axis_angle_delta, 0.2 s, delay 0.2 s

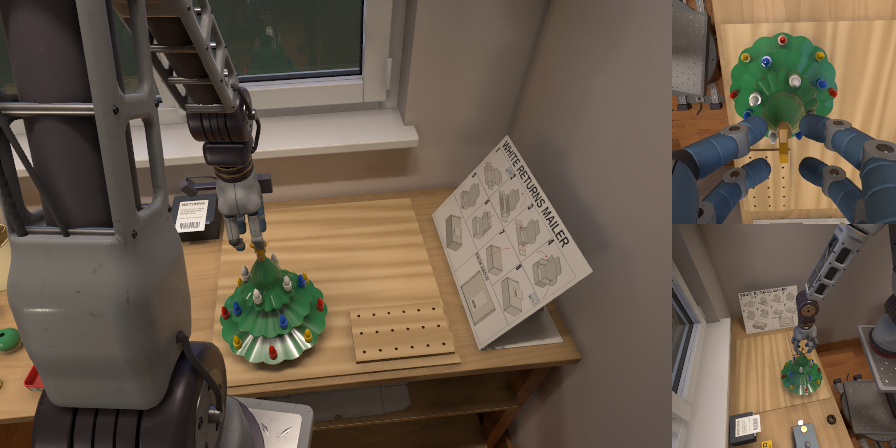R 579 31 318, 1 0 -100, 97 22 0, 22, tips 18 -19 146, 18 19 147, -18 19 147, -18 -19 146. Base. Camera 68 -199 908, 68 10 -73, 12 -99 -2

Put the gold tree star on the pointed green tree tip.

position: 1.5 -8.0 1.9; rotation: -0.15 0.98 -0.14 0.1; gripper: 3.5; thumb: 0.0 -0.7 0.0; index: 0.0 0.8 -0.1; middle: 0.0 0.8 0.0; ring: 0.0 -0.8 0.0
base: 0.0 0.0 0.0
